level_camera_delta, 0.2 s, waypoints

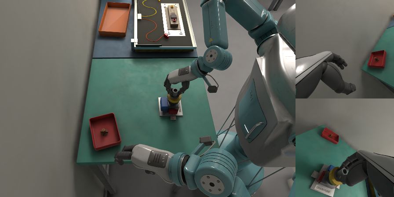R 125 652 463, 0 100 2, -98 -1 18, 12, tips 16 31 124, 24 59 125, 6 58 126. L -16 539 148, -34 94 4, 89 34 -29, 60, tips 15 -9 124, 24 -84 125, 6 -84 125. Base. Camera 767, 2 84 55, 100 -3 0

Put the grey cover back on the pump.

R502500498500469500488t501514496i499492497m500494497 L500501501500502500500t500500500i500500500m500501500 B500500500
